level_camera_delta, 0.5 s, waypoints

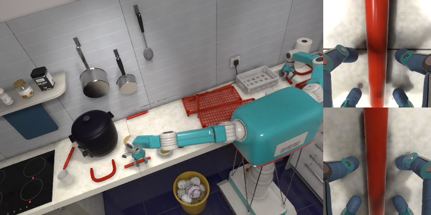R 826 1281 1478, 0 100 0, -77 0 64, 61, tips 0 -37 123, 37 0 123, 0 38 123, -38 0 123. L -363 1279 807, 0 100 0, -89 0 46, 61, tips 0 37 123, 38 0 123, 0 -38 123, -38 0 123. Base. Camera 1297, -12 70 71, 99 17 0

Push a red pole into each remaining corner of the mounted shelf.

R500501500500500500483t500510500i491500500m500491500r509500500 L501501500500500500483t500490500i491500500m500509500r509500500 B500500500
